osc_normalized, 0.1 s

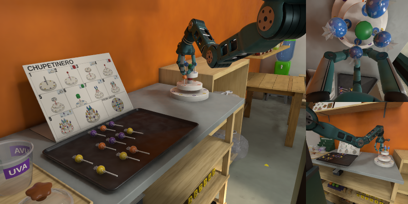R 423 -516 973, 0 0 -100, -79 61 0, 21, tips 0 -19 152, 15 9 152, -17 10 152. Base. Camera 211 733 1237, 28 -90 -33, -95 -30 -1

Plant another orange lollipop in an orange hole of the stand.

[0.010, 0.035, 0.069, 0.004, -0.013, 0.056, 0.61, 0.000, 0.000, 0.000, 0.000, 0.000, 0.000, 0.000, 0.000, 0.000, 0.000, 0.000, 0.000]
